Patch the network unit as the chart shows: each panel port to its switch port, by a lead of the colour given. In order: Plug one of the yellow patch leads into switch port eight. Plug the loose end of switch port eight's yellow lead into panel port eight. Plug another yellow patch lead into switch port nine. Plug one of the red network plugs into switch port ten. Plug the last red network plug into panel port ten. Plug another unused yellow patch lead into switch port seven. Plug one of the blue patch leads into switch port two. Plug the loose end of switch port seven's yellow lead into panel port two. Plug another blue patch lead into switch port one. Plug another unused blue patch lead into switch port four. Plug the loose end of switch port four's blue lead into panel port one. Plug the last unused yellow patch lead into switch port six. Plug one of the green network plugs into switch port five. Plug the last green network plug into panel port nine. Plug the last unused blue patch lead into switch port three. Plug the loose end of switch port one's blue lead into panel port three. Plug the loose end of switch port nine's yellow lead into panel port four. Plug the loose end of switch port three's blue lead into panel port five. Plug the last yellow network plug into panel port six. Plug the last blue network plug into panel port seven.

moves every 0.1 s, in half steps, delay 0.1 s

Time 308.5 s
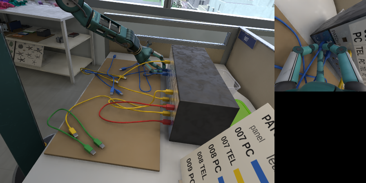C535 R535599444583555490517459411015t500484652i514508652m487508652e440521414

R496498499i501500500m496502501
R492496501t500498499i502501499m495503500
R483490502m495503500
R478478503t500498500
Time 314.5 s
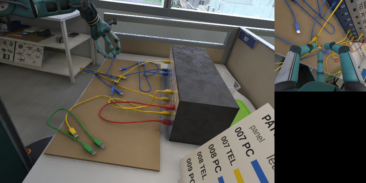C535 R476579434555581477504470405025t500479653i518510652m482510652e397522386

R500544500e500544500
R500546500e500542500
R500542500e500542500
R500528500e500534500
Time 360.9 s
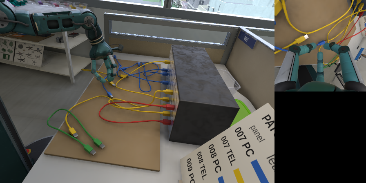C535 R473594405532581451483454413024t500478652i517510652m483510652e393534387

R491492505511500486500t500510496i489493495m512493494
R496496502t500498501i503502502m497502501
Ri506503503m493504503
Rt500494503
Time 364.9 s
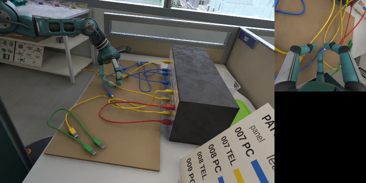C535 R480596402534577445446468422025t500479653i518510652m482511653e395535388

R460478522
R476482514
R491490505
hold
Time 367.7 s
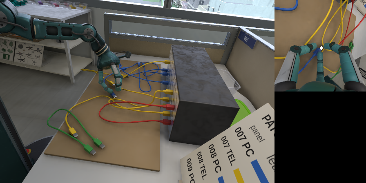C535 R482601396533577445446468422024t500479653i518510652m482510653e394535389

hold
hold
Rm500500501
hold
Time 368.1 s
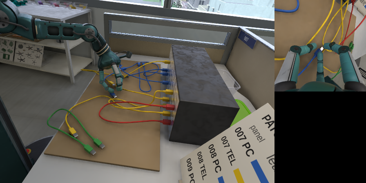C535 R483601397533577445446468422024t500479653i518510652m483510652e395535390

hold
hold
Rm499500500
R497502500500498500500t500501500i500500501m500500499
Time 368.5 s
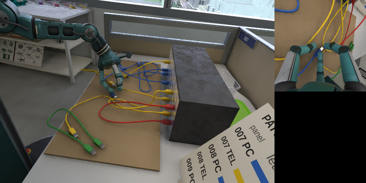C535 R483601397533577445446468422024t500479653i518510652m483510653e395535390

R493502502500494500500m500500499
R489502501500494500500t500502500i499499500m502499500
R486502502500494500500t500505498i494496497m506496498
R484504500500492500500t500501500i499499500m500500501
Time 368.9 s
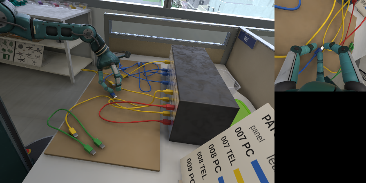C535 R481601397535577446449468421023t500480653i518510653m484509652e393535389

R487506500500492500500
R490510497500494500500t500498501
R492512497500496500500m496502501
R495516496m495503503
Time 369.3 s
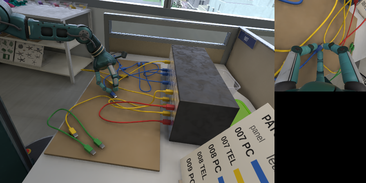C535 R479602397538577448453468418017t500482652i516509652m488507651e390534388

R497522495m493504504
R498522496t500503500i497498500m494503505
Rt500505500i495497500m496502505
R504518498t500503500m495503506
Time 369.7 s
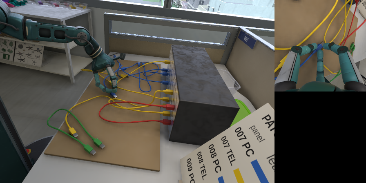C535 R478603396539576448453468418013t500482653i516509653m493504647e390534387

Rt500500499i495497500m495503506
Ri495497500m495503506
Ri495497500m494503507
Ri494496499
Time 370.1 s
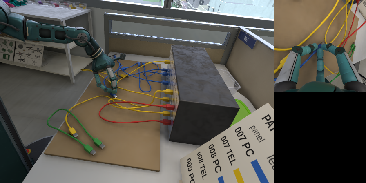C535 R478604396539576448454468418005t500483652i511506653m498501646e390534388

Ri493496498m494503506
Rm495503506
Rm495503506
Ri493496497m495503506
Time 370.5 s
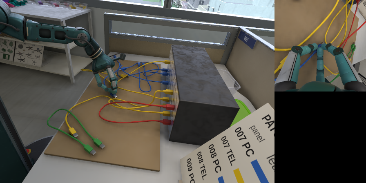C535 R478604396539576448453468418004t500482652i511506655m501500647e390534388

Rt500503499i490494495m494503504
Rt500508497i483490490m499501500
Rt500512495i478487486m503498497
Rt500511495i478487486m504498498
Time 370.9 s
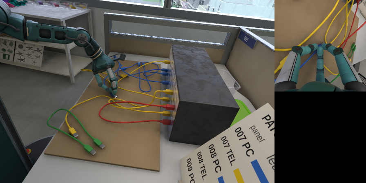C535 R478604396539576448453468418005t500484652i511506655m503498646e390534388

hold
hold
hold
R500510497
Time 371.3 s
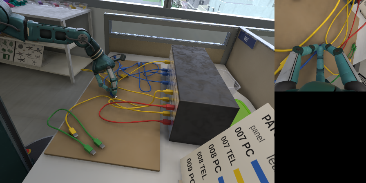C535 R479605396539576448453468417004t500486651i510506655m505497644e390534388

Rt500498501i494496497m489506508
R497508498t500502499i488493493m494504505
Rt500503499
hold
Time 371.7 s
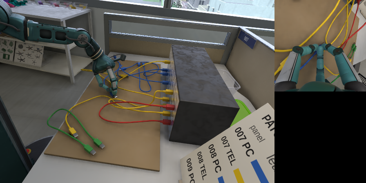C535 R479605396539576448453468418005t500486651i510506655m506497644e390534388

R497508498502500504500t500503499i490494495m496502503
R497502498513500513500t500501499i497498498m499501501
R497496498524500521500t500499500i501500500m499500500
R498494499527500527500t500499500i501501500m499501500
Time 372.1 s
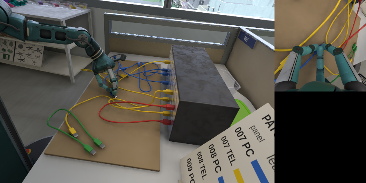C535 R478605396536579451454470416005t500485651i511506655m505497644e390534388

R499496502529500528500t500498500i501501500m498501501
R499496504528500529500t500497500i501501500m497502501
R499494504526502528500t500494500i504502498m491505502
R499494502526502528500i505503496m484509505
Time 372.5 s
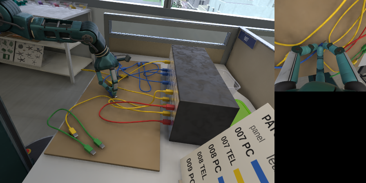C535 R477604397519593469460479411010t500483652i515509656m504498645e395535393

R501494498526502525500i504503495m484509506
R504496498522502520500t500501500i502501497m487507505
R504498498516502515500t500502501i499500500m491505504
R501498498509502507500
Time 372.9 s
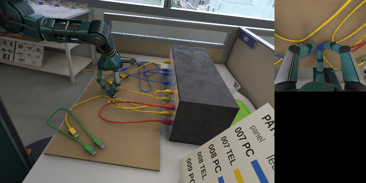C535 R477603398502599486462488408022t500478652i519511651m488507650e404536394

Ri498499501
hold
R499500502499500502500
R500502500
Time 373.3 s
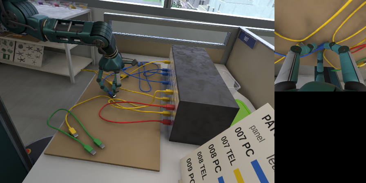C535 R477603398498600491461491408023t500480653i518510653m483510652e406536394

hold
hold
hold
hold
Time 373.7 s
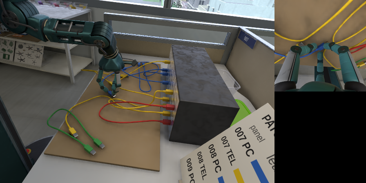C535 R477603398498600490461490408023t500480653i517510653m483510652e407536394

R494502501493492489500
R492504501483486479500
R490506500477488474500
R493506499475494473500
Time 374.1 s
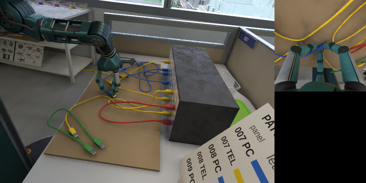C535 R477603398506599485465488407023t500480653i517510653m483510652e402535394

R494508501477498471500
R496508499477500471500
R498508499477500474500
R500506500477500477500
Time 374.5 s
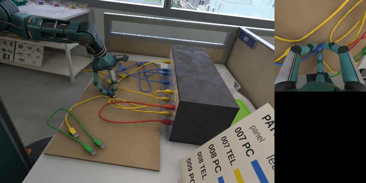C535 R476604397526591468464478409023t500480652i517510653m483510652e391534392

R498510499481500482500t500503499i495497498m505497498
R501512498486500489500t500507497i489494495m510494495
R501510498492500494500t500511495i485491492m515491492
Ri488493493
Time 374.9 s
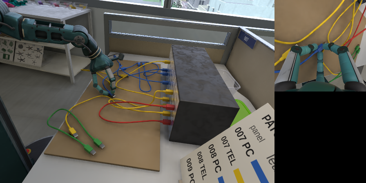C535 R476605397538582456461472413016t500484651i513508651m486508651e387533389

Rt500508497i492495495
R498506496500500503500
hold
hold
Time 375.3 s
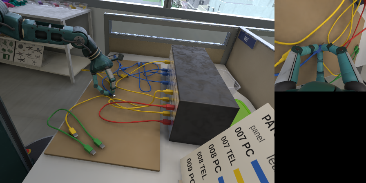C535 R477605397540581456461471413012t500485650i511506650m487508651e387533388

hold
hold
R498508496
hold
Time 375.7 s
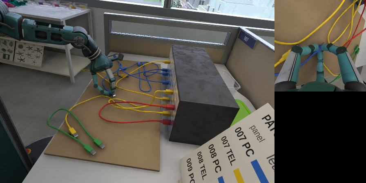C535 R477605397539581456461471412012t500485650i511506650m487508651e387533388

Rm511492494
Rm511492494
Ri493496496m511492494
Rm511491494
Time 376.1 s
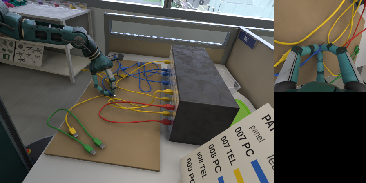C535 R477605397540581456461471412012t500485650i511506650m487508651e387533388

Rm511491494
Rm511491494
R500502497m511491493
R500494497m511491493
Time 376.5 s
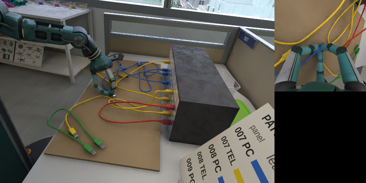C535 R477605397540581456461471412012t500485650i511506650m487508651e387533388

R500488497m511491493
R501484498t500505498i497498498m506493496
R502482501m506493496
R502480501m506493496
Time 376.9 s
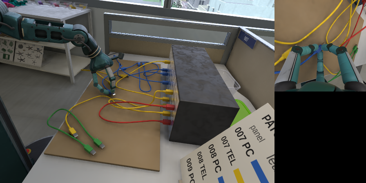C535 R477603396539581456461471413012t500485651i511506650m487508651e387533388

R502478501500498500500i497498499m507493496
R503472502498498499500i498498499m507493496
R508464506497494498500m507492496
R516458512495490496500m507492496
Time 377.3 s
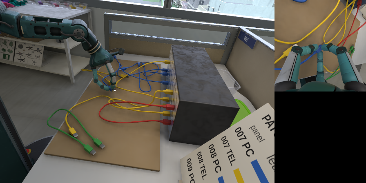C535 R477598397539581456462471412012t500485651i511506650m487508651e386533388

R525448523495482493500m507492496
R537440534492474491500m507492495
R547432544489466489500m507492495
R555428553487462487500t499506497i498499499m507492495
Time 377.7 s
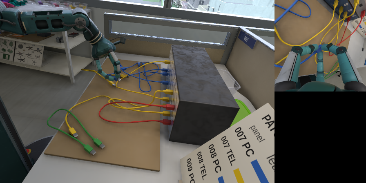C535 R482587402549577458472469409012t500485651i511506650m487508651e387533387

R555436566491462488500t499507497i498498499m507491495
R555450579493462492500m507491495
R552462589498464496500i499499499m506492495
R551470594500466500500i497498498m508491494
